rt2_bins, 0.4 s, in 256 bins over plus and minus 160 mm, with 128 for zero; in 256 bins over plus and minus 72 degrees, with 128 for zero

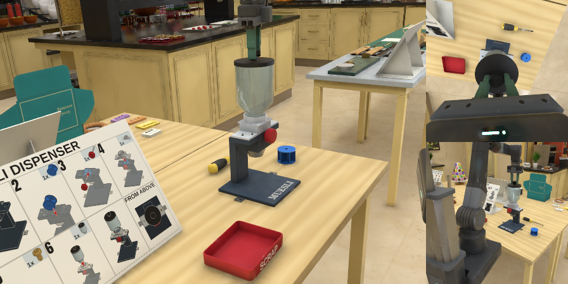R 584 -45 1140, 0 0 -100, 0 -100 0, 31. Base. Camera 281 1008 1325, 35 -86 -36, -93 -36 -6

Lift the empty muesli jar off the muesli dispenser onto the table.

0 127 128 139 128 128 128 255 128 128 128
